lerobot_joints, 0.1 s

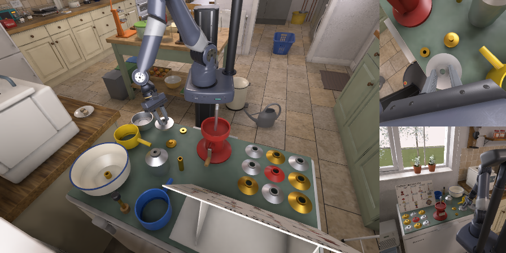R joints 44 40 108 38 44 51, 380 -172 84, 25 36 -90, 82 -57 0, 30. Torso joints 580. Base. Camera 991 58 645, -71 -12 -69, -12 99 -5
{"j1.pos": 43.5, "j2.pos": 39.6, "j3.pos": 107.7, "j4.pos": 38.4, "j5.pos": 43.8, "j6.pos": 50.9, "grip.pos": 27, "t1.pos": 580.0, "forward.pos": 0.0, "left.pos": 0.0, "turn_left.pos": 0.0}

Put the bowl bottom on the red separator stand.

{"j1.pos": 40.3, "j2.pos": 32.0, "j3.pos": 108.4, "j4.pos": 35.6, "j5.pos": 48.3, "j6.pos": 58.6, "grip.pos": 0, "t1.pos": 580.1, "forward.pos": 0.0, "left.pos": 0.0, "turn_left.pos": 0.0}
